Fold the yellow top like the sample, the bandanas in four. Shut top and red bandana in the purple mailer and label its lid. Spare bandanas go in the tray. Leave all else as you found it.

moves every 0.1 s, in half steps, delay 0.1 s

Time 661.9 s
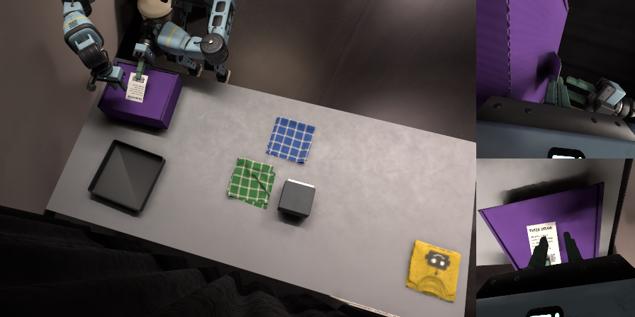C573 R371799416508600498403508522032e335757487 L386805430476521405495402480000e467783448

R527518494502502508500 L501512504e496500501
R527518494502502506500 L501512504
R526520495502502506500 L501510504
R522524496501502504500 L501512504
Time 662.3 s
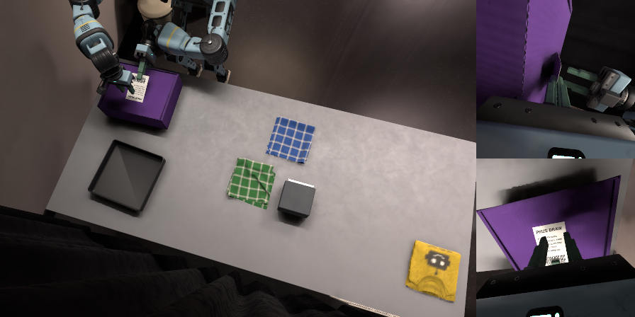C573 R377803415503600499403503524032e343758485 L386808431476521405495402480000e467783449

R518522497501502504500 L501510502
R514518498 L501508502
R512514499 L500506500
R508512498 L500506500
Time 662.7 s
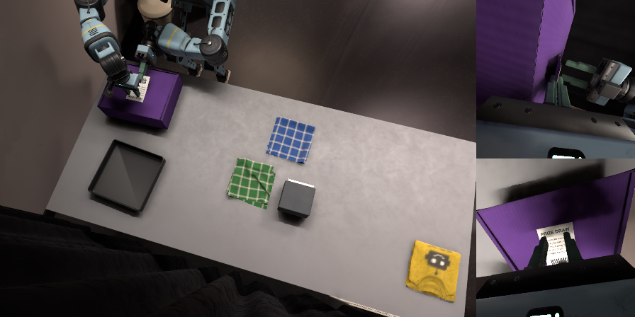C573 R381808414501600500403501525032e348760484 L386810431476521405495402480000e466785449

R504506499501500502500
hold
hold
hold
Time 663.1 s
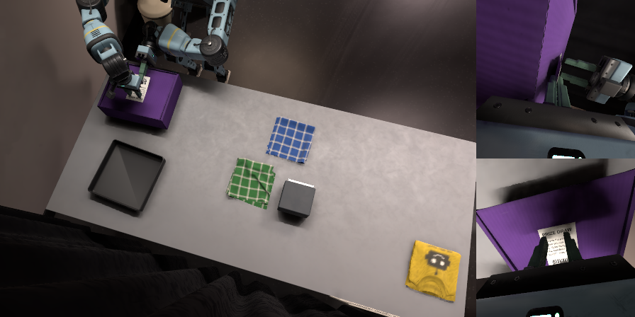C573 R382809414500600501403500525032e349761483 L386810431476521405495402480000e466785449

hold
R500502500
R498504501
R498508501
R498510501498500499500
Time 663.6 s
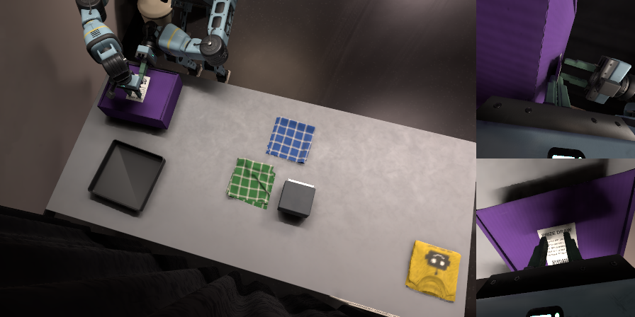C573 R381809414500600500403500525032e349761483 L386810431476521405495402480000e466785449

R498512501
R496512501500502500500
R498512501
R499510498
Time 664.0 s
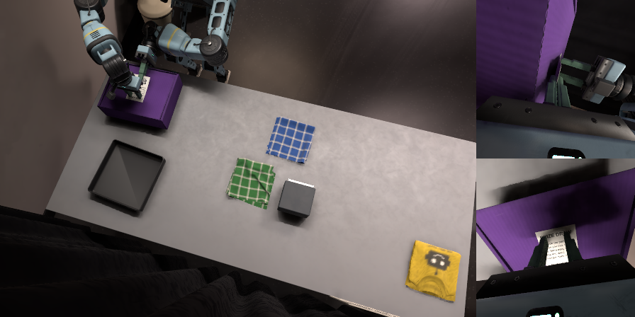C573 R381812414500600500403500526032e347762484 L386810431476521405495402480000e466785449

R499510498
R500512500
R500516500
R500520500
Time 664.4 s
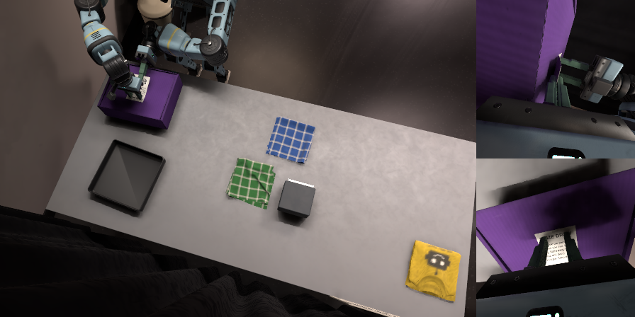C573 R381813414500600499403500526032e347763483 L386810431476521405494402480000e466785449

R500524500
R499502498 L499502498500500500500
hold
hold
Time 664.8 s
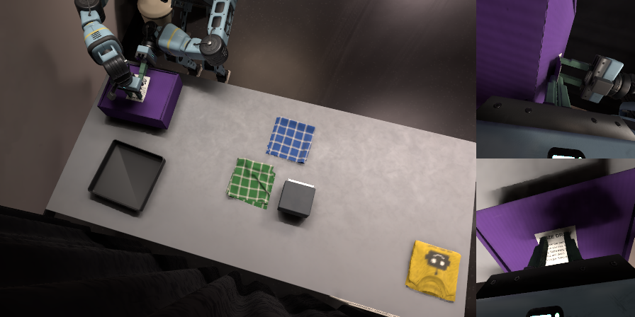C573 R381813414500600499403500526032e347763483 L386811431476521405494402480000e466785449

R501502502
hold
hold
L500498500500500500510
